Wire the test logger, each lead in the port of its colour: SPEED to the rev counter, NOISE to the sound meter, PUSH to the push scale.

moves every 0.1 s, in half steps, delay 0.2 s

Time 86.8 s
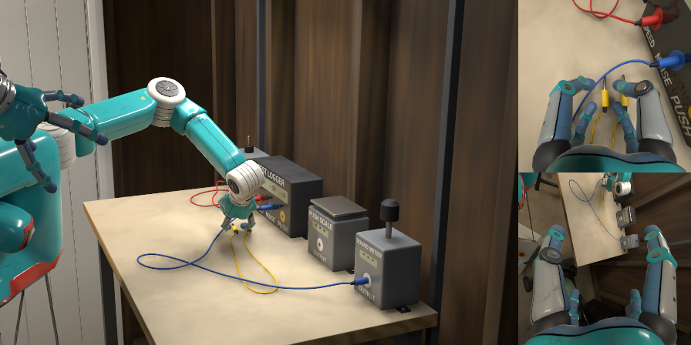C516 R426557503547561563587481454126t500427623i572500623m500572623r428500623e394572415 L484647668486571569559450563036t500524623i526500623m500475623r475500623e441570665

L500514500t500495500i495500500m500505500r505500500
L498510501
L498506501t500500502i501500503m500494503r499500503
L498504501t500497501i498500501r496500501
Lt500496500i496500500
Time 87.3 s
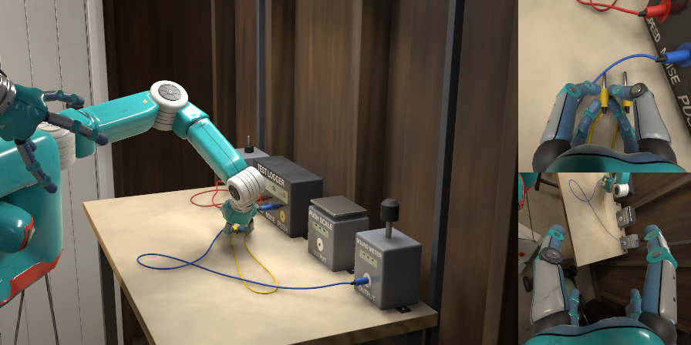C516 R426557503547561563587481454126t500427623i572500623m500572623r428500623e394572415 L484651668486571569559450564020t500516622i517500622m500483622r484500622e443572664

Lt500495500i495500500
Lt500495500i495500500
Lt500495500i495500500
Lt500495500i495500500
Lt500495500i495500500
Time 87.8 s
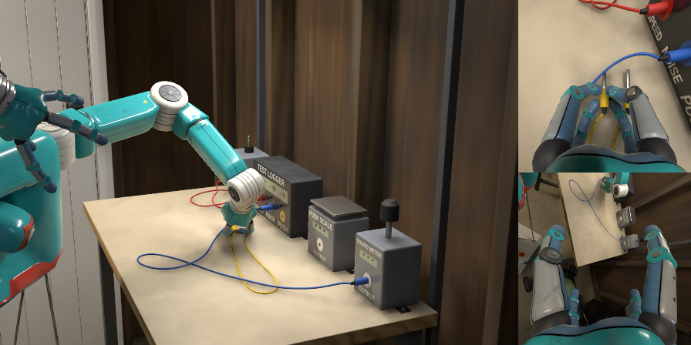C516 R426557503547561563587481454126t500427623i572500623m500572623r428500623e394572415 L484652668486571569559450564016t500511623i513500623m500481622r482500623e443573664

Lt500495500i495500500
Lt500495500i494500500
Li493500501
Lt500499499i491500501
Lt500495498i487500498m500501500r502500500
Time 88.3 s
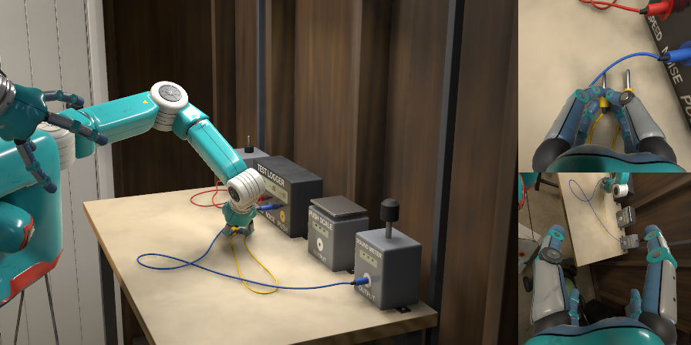C516 R426557503547561563587481454126t500427623i572500623m500572623r428500623e394572415 L484652668486571569559450564011t500506624i509500625m500481622r482500623e443572664

Lt500490495i486500490m500508497r508500497
Li486500489
Lt500490495r507500497
hold
Li486500492
